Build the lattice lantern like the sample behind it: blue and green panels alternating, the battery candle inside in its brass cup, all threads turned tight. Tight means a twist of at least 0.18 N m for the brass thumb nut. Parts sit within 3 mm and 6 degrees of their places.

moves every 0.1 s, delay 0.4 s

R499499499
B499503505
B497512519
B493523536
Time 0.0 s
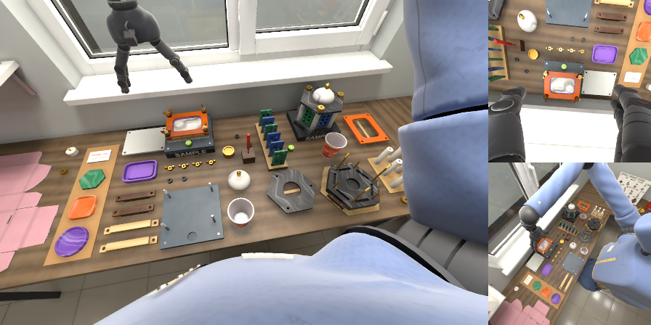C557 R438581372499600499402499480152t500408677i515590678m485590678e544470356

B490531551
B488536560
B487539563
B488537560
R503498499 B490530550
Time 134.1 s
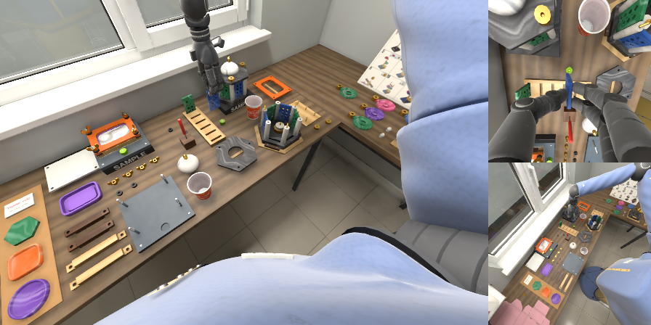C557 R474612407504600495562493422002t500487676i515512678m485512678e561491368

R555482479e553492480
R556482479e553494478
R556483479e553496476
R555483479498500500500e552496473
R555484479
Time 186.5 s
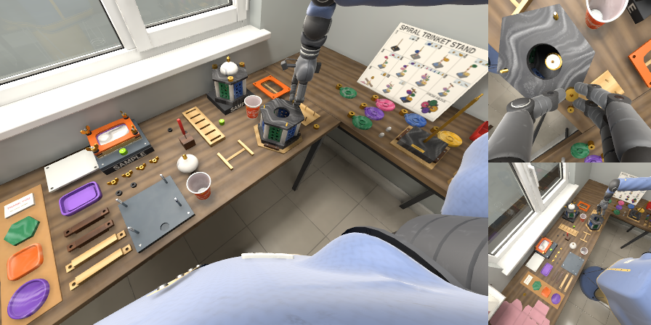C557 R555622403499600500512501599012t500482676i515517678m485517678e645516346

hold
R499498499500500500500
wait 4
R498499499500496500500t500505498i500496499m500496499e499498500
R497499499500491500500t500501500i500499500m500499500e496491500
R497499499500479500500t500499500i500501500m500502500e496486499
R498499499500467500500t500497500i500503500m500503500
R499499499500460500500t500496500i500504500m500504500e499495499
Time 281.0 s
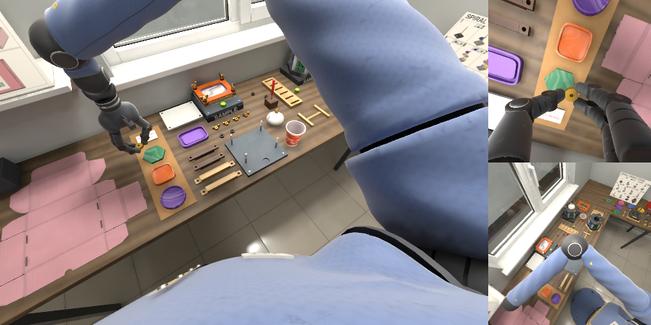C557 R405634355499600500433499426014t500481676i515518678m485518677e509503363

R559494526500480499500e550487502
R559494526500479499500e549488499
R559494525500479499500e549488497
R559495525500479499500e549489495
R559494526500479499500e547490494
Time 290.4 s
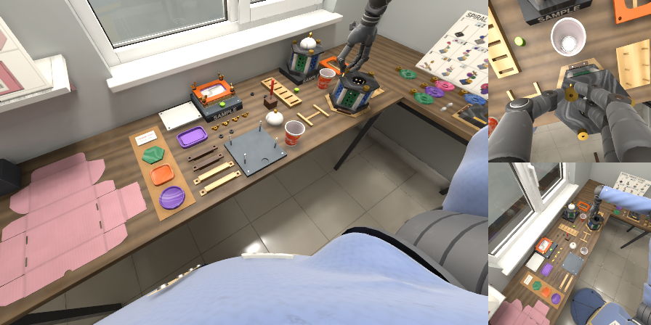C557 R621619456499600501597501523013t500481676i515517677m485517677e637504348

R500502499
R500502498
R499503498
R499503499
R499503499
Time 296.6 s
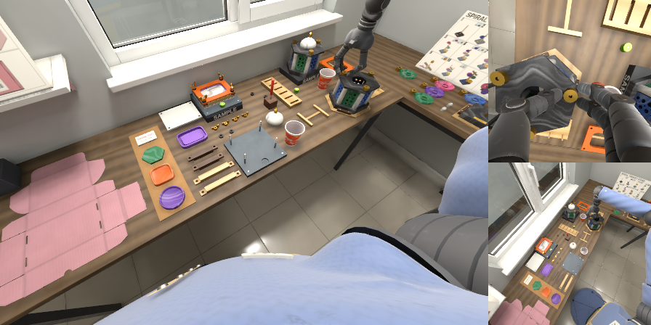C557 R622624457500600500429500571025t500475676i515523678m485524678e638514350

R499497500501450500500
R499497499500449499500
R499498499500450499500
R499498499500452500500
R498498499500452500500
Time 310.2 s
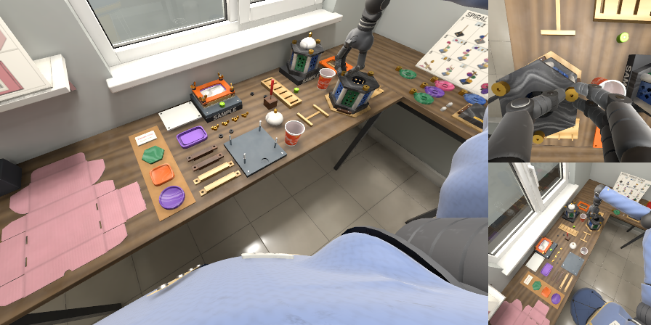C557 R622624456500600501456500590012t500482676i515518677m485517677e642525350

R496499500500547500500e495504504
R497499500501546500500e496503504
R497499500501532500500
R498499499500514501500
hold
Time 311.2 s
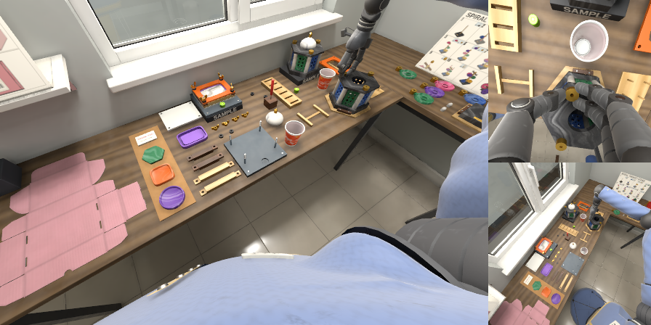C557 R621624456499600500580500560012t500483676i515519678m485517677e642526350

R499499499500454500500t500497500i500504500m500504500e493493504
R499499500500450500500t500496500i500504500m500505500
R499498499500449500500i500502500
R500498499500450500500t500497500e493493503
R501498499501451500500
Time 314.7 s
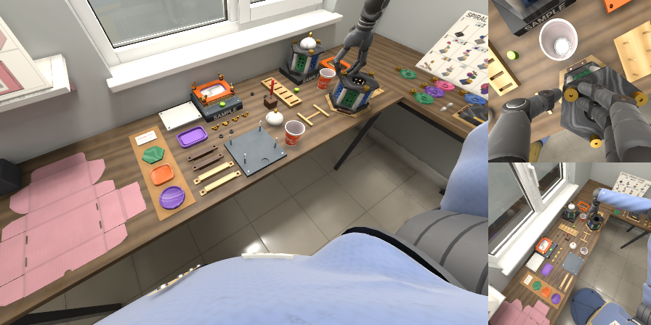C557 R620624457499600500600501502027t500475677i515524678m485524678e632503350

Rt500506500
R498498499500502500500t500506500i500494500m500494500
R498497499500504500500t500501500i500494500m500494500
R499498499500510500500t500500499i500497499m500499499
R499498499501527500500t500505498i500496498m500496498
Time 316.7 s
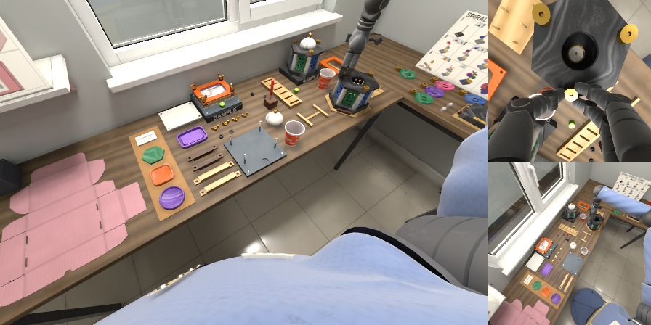C557 R621624458500600501454500411013t500481677i515518678m485516678e640520350

R498499497500547501500e498508503
R498499497500547500500i500495499m500495498
R497498497500547500500e496505504
R498498497500547501500
R498498497500547501500e497503503
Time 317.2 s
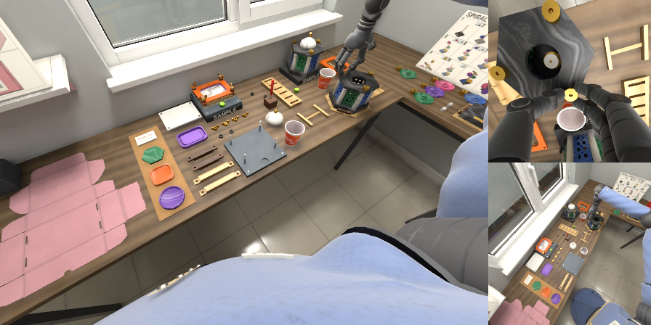C557 R622624457500600501401500484013t500481677i515517678m485516678e642525350

R498498498500548500500e496500502
R497499498500547500500
R497498498501547500500e497503503
R498498499501547500500
R498498499501548500500e496503504
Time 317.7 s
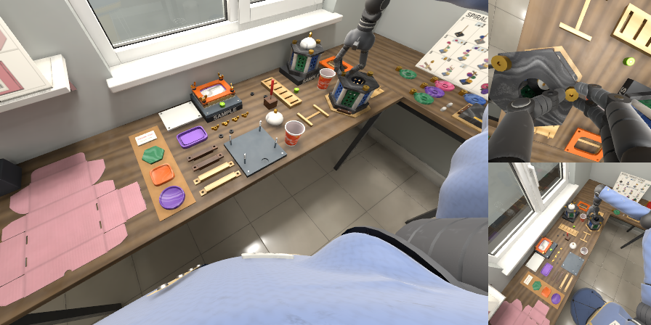C557 R622624456500600500420500560013t500482677i515518678m485517678e642526350

R498499500500548501500e495502504
R497499500501548501500e496502504
R498498500501547500500e497503503
R498498500501547500500e496502504
R498499500500535500500
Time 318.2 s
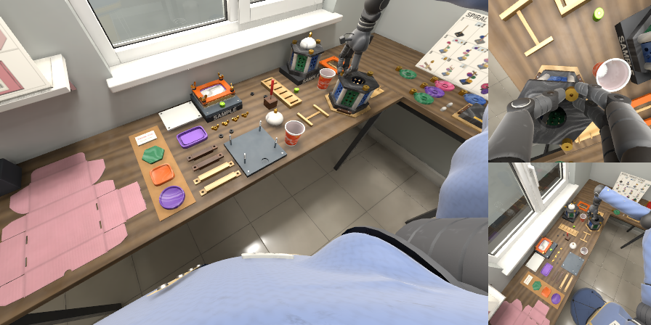C557 R621624456500600500506500600013t500482677i515518678m485517678e642526350

R499498500500516500500
hold
hold
R499498498500500500500
hold
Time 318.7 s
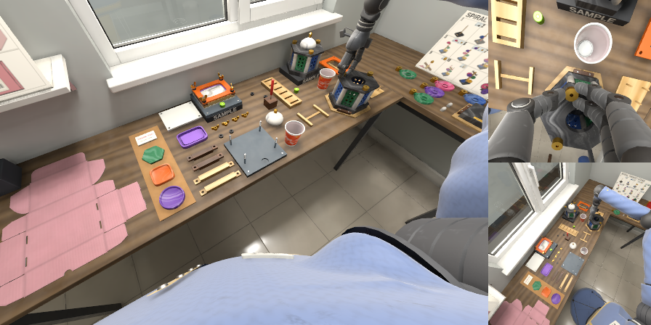C557 R620624456500600500577500563013t500482677i515518678m485517678e642525351

Ri500493497m500493497
R499498499
Rt500508497i500495498m500494498
R499498499501497500500t500503499i500498499m500498499
R499498500501493499500t500499500i500501500m500501500e496497502
R500498500501479499500t500498500i500502500m500502500e493489503
R500499499500463499500t500497500i500503500m500503500
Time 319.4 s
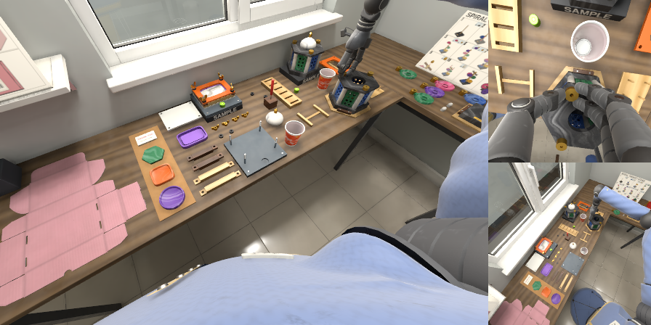C557 R620624456499600500580501561013t500482677i515518678m485517678e642526350

R500499498500454500500t500496500i500505500m500504500e494493503
R501499499500451500500t500494500m500506500
R501498499500451500500t500494500m500505500
R500498498500450499500t500495500m500503500e494493502
R500498498500450499500t500498500m500501500
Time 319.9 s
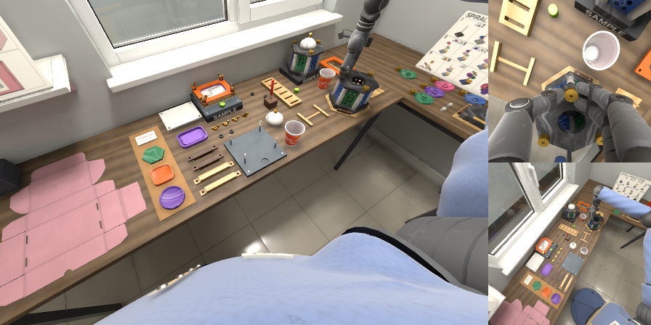C557 R621624457500600500549500587018t500479677i515521678m485520678e641522350

R500498498500453500500m500499500
R500498499500457500500t500501500
R500498499500458499500
R500498500500455499500
R499498500500452500500t500501500
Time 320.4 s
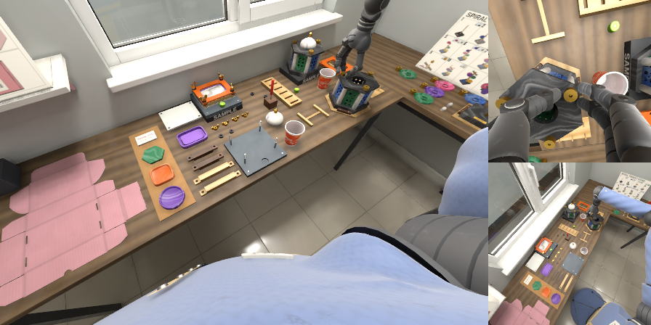C557 R621624457500600500459500591029t500473677i515524678m485525678e640516350

R499498499500451500500e490491505
R500498499500450500500
R500497500500450499500
R499498499500449499500e488491505
R499497500500449500500
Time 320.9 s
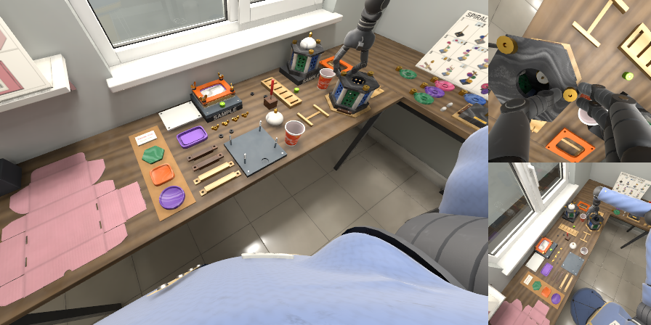C557 R621624457500600501404500529027t500475676i515524678m485524678e638513350

R499498499500450500500
R499498499500452499500
R499497499500452499500
R498498499500452500500
R499499498500452500500
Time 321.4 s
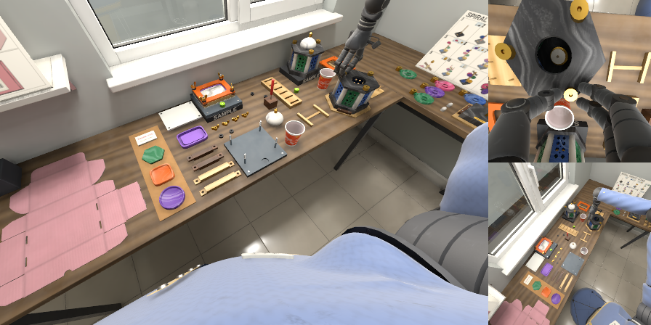C557 R621624457500600500421500439027t500475676i515525678m485524678e634505350

R499499498500452500500
R498498498500452500500
R498498498500453499500
R498498498500453499500
R499498498500452500500
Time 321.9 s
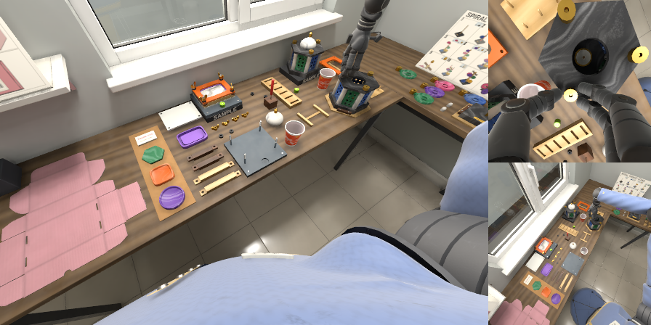C557 R621624457500600501491501400027t500475676i515525678m485524678e632503350

R499498498500452500500
R499498498500453499500
R499498498500453499500
R499497498500454500500
R499498499500468500500
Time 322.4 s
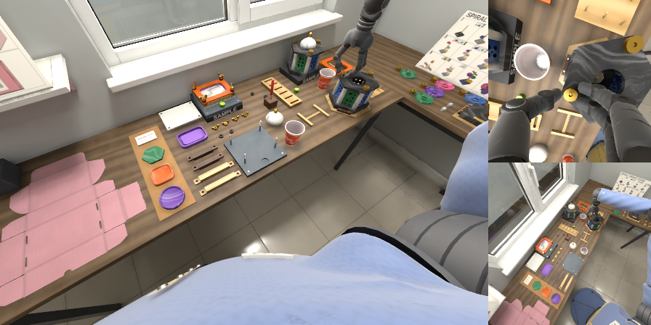C557 R621624457500600501579501438027t500475676i515525678m485524678e632503350

R499498499500488500500
hold
R500498498500500500500
hold
Rt500502500i500497500m500497500
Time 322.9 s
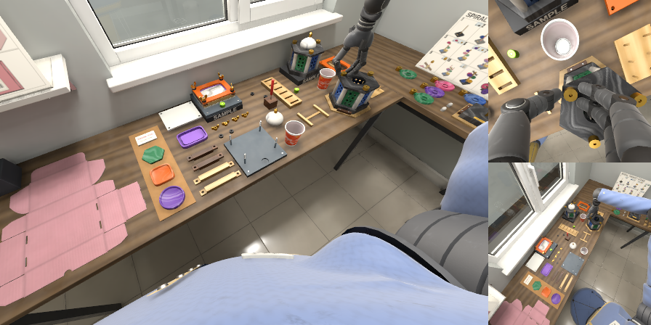C557 R620624457500600501600500507027t500475676i515525678m485524678e633502350

R498498499500501500500t500505500i500495500m500495500e498509505
Ri500495500m500495500e499510505
R498498498500502500500t500505500i500495500m500495500
Rt500505500i500495500m500495500
R499498498500504499500t500499500i500495500m500495500
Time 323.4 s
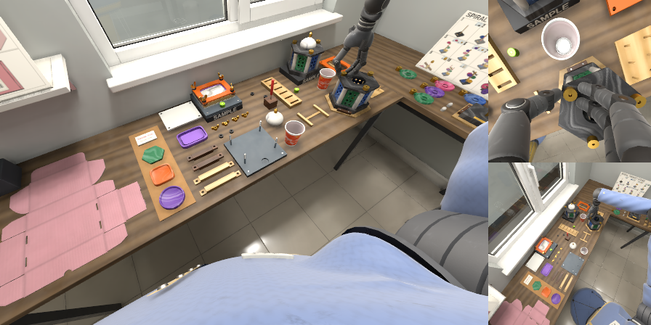C557 R621624457500600501600500507026t500475676i515524678m485523678e633503350

R499498499500508499500t500502499i500498499m500498499
R498498499500522500500t500513495i500491496m500491496
R498498500500539501500t500524490i500484493m500484493
R499498500500548500500t500527487i500479491m500479491
R500498499501551500500i500479491
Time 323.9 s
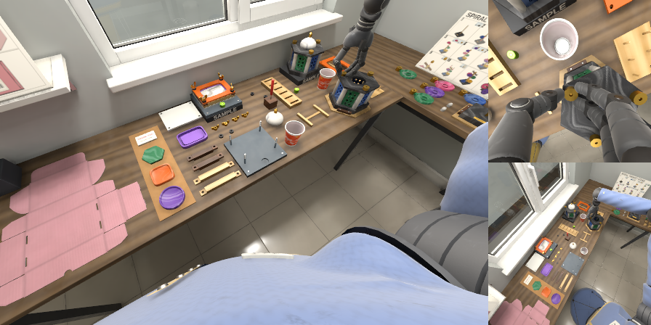C557 R620624457500600501600500501015t500479677i515518679m485517679e633504350

R500498499501551500500i500478491m500479491
R500498499500551500500
R500498499500551500500i500479491
R500498498501551500500e501514504
R500498498501551501500
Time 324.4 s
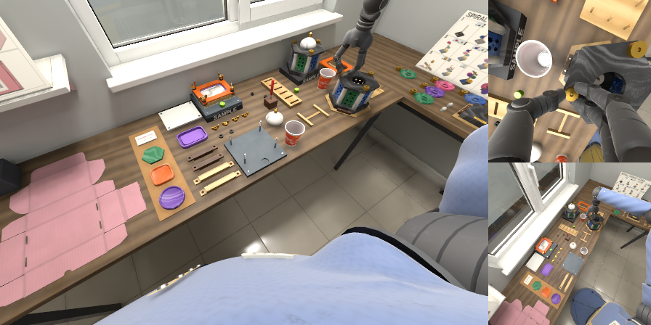C557 R620624457500600501578500437011t500483676i515517678m485516678e636510350

R500498497500550501500
R500498497500548500500
R499498497500548500500e499512504
R499498497500548500500
R499498497500549500500
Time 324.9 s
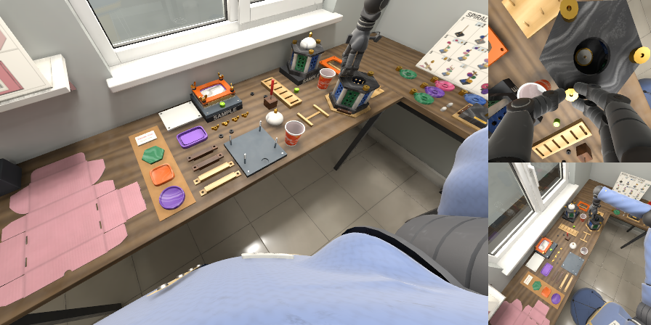C557 R621624458500600501484501401010t500482676i515516678m485515678e639517350

R499498497500549500500e499510502
R498498497500549500500
R498498496500547500500
R498498496501546500500e499509504
R498498497500539500500e496501503
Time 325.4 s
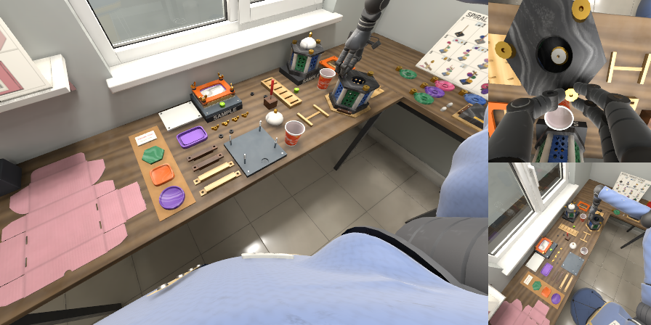C557 R621624457500600500412500453010t500482676i515516677m485515678e641523350

R498498498500529500500e493492503
R498498498500524500500e492488503
R498498498500522500500e492490503
R499498498500522500500
R499497498501522500500e496498503
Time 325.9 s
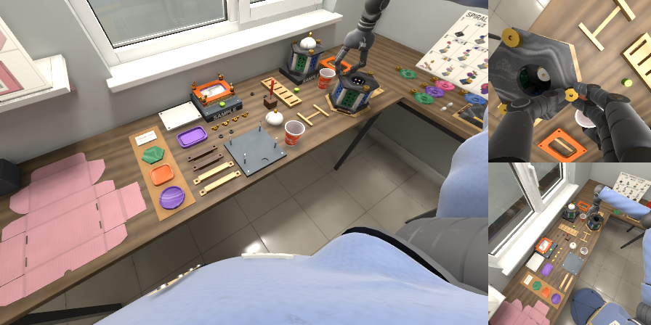C557 R621624457500600500404500528010t500482676i515516678m485515678e642525350

R499497498501522500500
R499498498500522500500e495501504
R499498499500522500500
R498498499500522500500
R498498499501522500500
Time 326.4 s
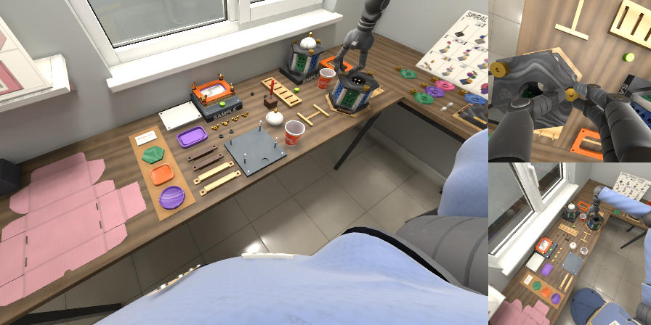C557 R621624456500600500425500566010t500482676i515516678m485515678e641519349

R499498499501522500500e496499503
R499498499500522500500
R498498499500523500500
R498498499501523500500e498505503
R499498499501522500500
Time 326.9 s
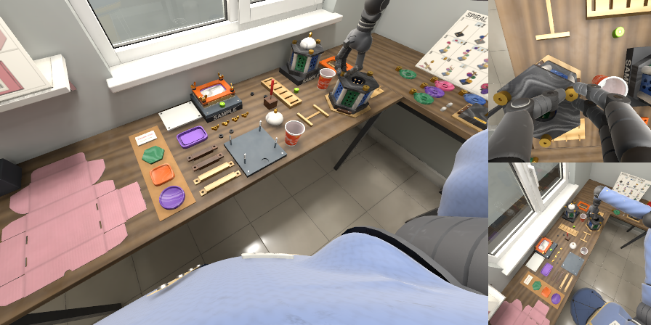C557 R621624456500600501462499593010t500482676i515516678m485515678e641520350

R498498499500522500500
R498498499500522500500e494499504
R498498499501522500500
R498497499501523500500e497501503
R499497499500519500500
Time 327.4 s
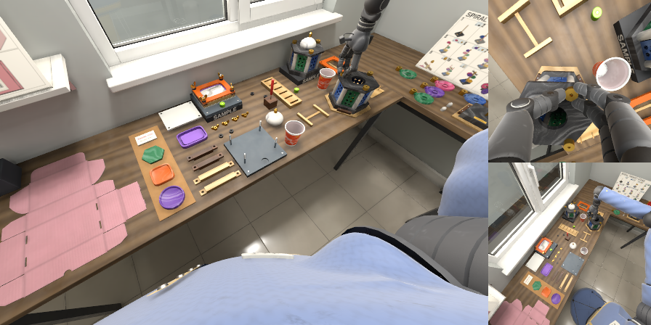C557 R621624456500600500504500600010t500482676i515516678m485515678e641519350

R499498499500512500500
R498498499501508500500
R499498499501508500500
R499498499500508500500
R498498499500508500500
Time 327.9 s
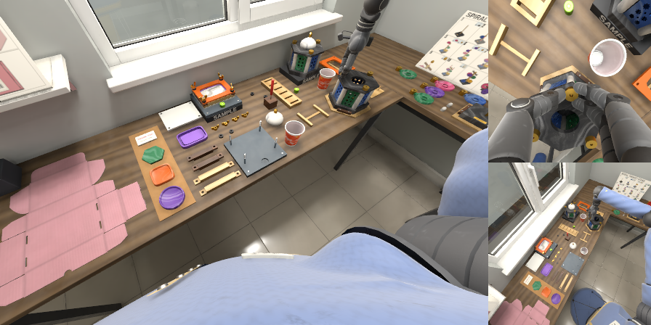C557 R620624456500600500540500592010t500482676i515516677m485515678e640519350

R499498499500498500500
hold
hold
hold
hold
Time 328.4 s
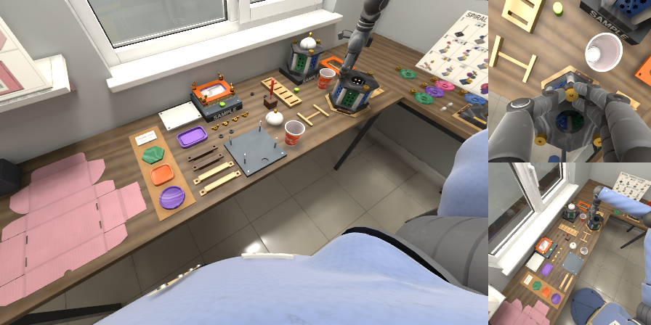C557 R620624456500600500551500586010t500482676i515516678m485516678e641520350

R498498498501503500500
R498498498501505500500
R498498499500505500500
R498498499500505500500
R498498499500505500500
R499498498500500500500
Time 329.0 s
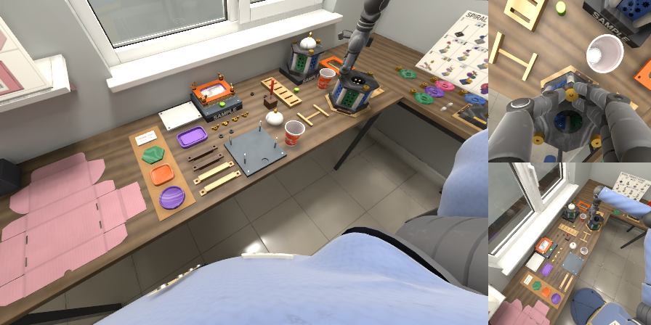C557 R621624456500600501549499587010t500483676i515516678m485515678e641520349

hold
hold
hold
R499498499
Rt500523489i500482493m500481492
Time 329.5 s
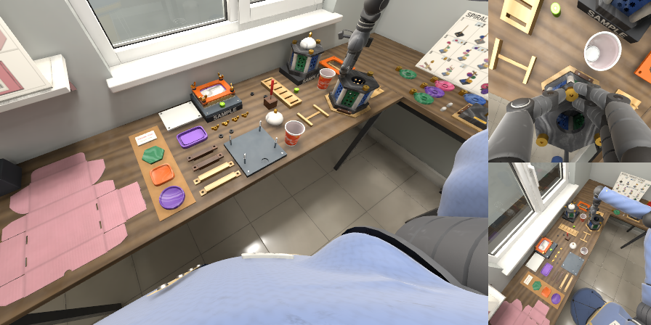C557 R620624456500600501553499585010t500483676i515516678m485516678e641521350

Rt500511496i500492497m500491497
R499498499500501500500t500499500i500501500m500501500
Rt500498500i500502500m500502500
Rt500497500i500503500m500503500
R497491497500498500500t500497500i500504500m500503500
R495482496500495500500t500490500i500510500m500511500e496491500
R481480489501487500500t500482500i500520499m500520499e496480498
R462487479500477499500t500476500i500524500m500526499e497480496
R450497473500468499500t500473500i500526500m500527500
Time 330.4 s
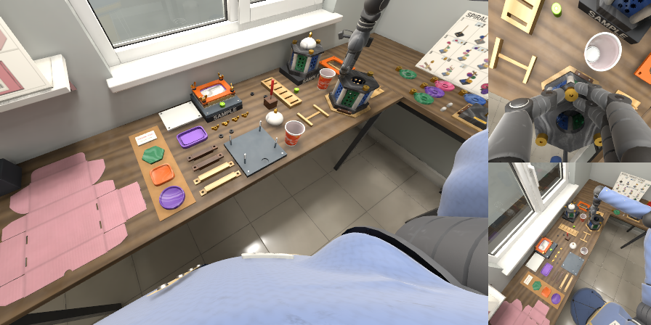C557 R621624456500600500553500585015t500480676i515518678m485518678e641521350

R446506472499461500500t500477500i500523500m500523500
R445510471499456500500i500515500m500514500e495495502
R444510471499453500500e492494504
R443509469499451500500e490495506
R443510469499450501500e489499508
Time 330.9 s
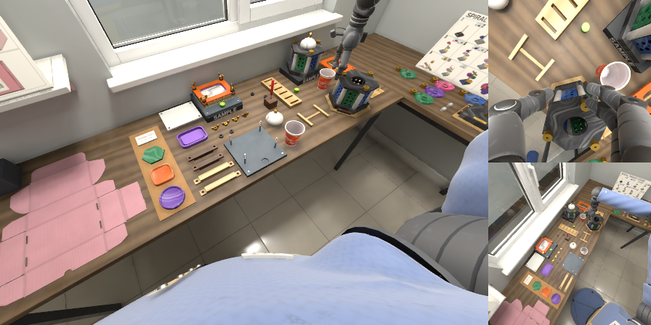C557 R606618449501600501522498598066t500455677i515543678m485544678e642512347

R444510470499450501500e486502511
R444511471499451500500e482500513
R444511471499455500500e478497514
R444510472499459501500e475497515
R452510475499466501500e478499513
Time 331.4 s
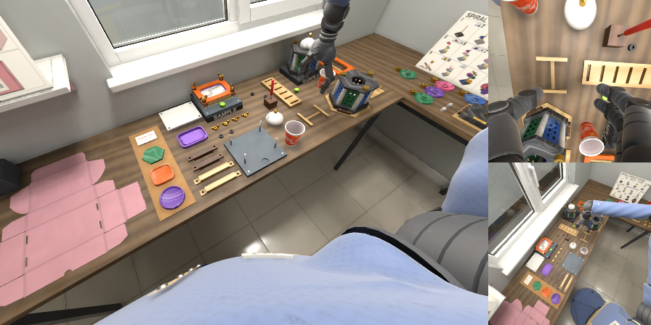C557 R576624433501600501438499578095t500441677i515558678m485558678e638508348

R461510479499474501500e481501512
R473510485499483501500
R483509490500490500500
R491508495500495500500
R496506498
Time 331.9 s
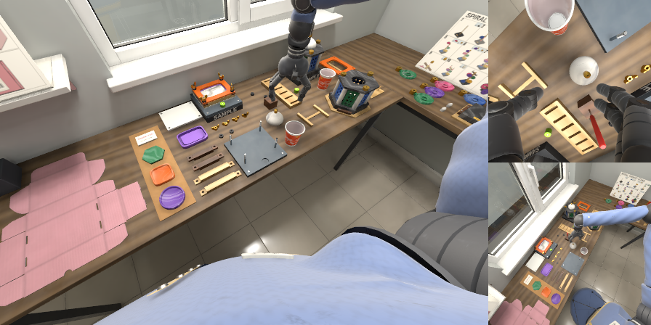C557 R549630419500600501401500514095t500441677i515558678m485558678e627505355

R499503499
hold
hold
hold
R499499499
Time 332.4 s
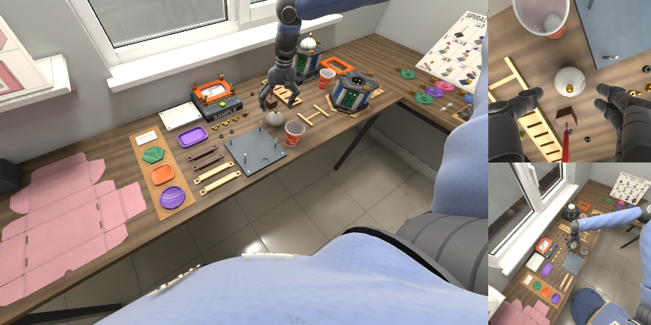C557 R539636414501600500401501489095t500441677i515558678m485558678e622506358

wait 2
R499509499
R498520499e501523507
R499530499e505534508
R500534500e503532508
R500530499e500522506
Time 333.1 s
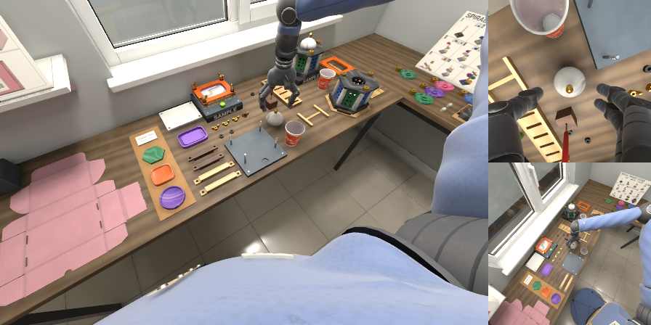C557 R539637414500600500401500490095t500441677i515558678m485558678e622507358

R499522498e497514505
R499511498
hold
hold
hold
